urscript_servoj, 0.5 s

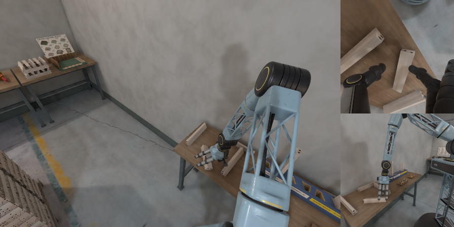R joints 31 51 11 118 -27 4 -88, 614 -195 69, 17 4 -98, 1 100 5, 59, tips 0 -42 176, 30 125 157, 0 41 178, -30 125 157. Torso joints 579. Base. Camera 25 192 1021, 76 -10 -64, -13 -99 0
servoj([0.5466, 0.8907, 0.1859, 2.0571, -0.4701, 0.0745, -1.5274])
rq_move(155)
set_thumb([0.000, -0.042, 0.176])
set_index([0.030, 0.125, 0.157])
set_middle([0.000, 0.041, 0.178])
set_ring([-0.030, 0.125, 0.157])
set_torso([0.579])
set_base([0.000, 0.000, 0.0000])

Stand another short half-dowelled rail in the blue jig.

servoj([0.4125, 0.8636, 0.0936, 2.1319, -0.3794, -0.0520, -1.4121])
rq_move(154)
set_index([0.030, 0.124, 0.157])
set_base([0.000, 0.000, -0.0004])
